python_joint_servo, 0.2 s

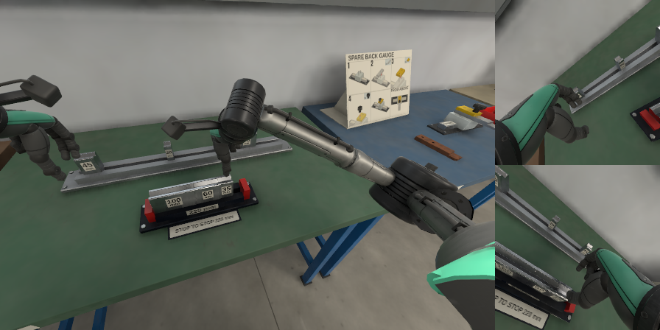R joints 65 40 -53 121 39 -98 59, 497 -102 122, 1 -1 -100, 100 1 1, 29, tips 14 16 124, 15 78 125, 6 44 70, -10 41 61, -21 40 55. L joints 88 62 -68 117 62 -82 53, 526 206 174, 0 0 -100, -100 0 0, 46, tips 15 -16 125, 24 -77 126, 6 -77 126, -10 -40 66, -21 -39 60. Torso joints 228. Base. Camera 146 -29 444, 69 -27 -67, -33 -94 5
right.servo_j([1.141, 0.697, -0.930, 2.120, 0.684, -1.712, 1.035])
right.gripper.move(0.029)
right.move_thumb(0.014, 0.016, 0.124)
right.move_index(0.015, 0.078, 0.125)
right.move_middle(0.006, 0.044, 0.070)
right.move_ring(-0.010, 0.041, 0.061)
right.move_little(-0.021, 0.040, 0.055)
left.servo_j([1.539, 1.074, -1.180, 2.044, 1.081, -1.426, 0.928])
left.gripper.move(0.046)
left.move_thumb(0.015, -0.016, 0.125)
left.move_index(0.024, -0.077, 0.126)
left.move_middle(0.006, -0.077, 0.126)
left.move_ring(-0.010, -0.040, 0.066)
left.move_little(-0.021, -0.039, 0.060)
torso.move(0.228)
base.move(0.000, 0.000, 0.000)

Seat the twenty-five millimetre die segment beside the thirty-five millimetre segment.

right.servo_j([1.191, 0.646, -0.918, 1.927, 0.691, -1.638, 0.923])
right.move_thumb(0.015, 0.016, 0.124)
right.move_index(0.015, 0.077, 0.126)
right.move_middle(0.006, 0.044, 0.074)
right.move_ring(-0.010, 0.041, 0.065)
right.move_little(-0.022, 0.039, 0.059)
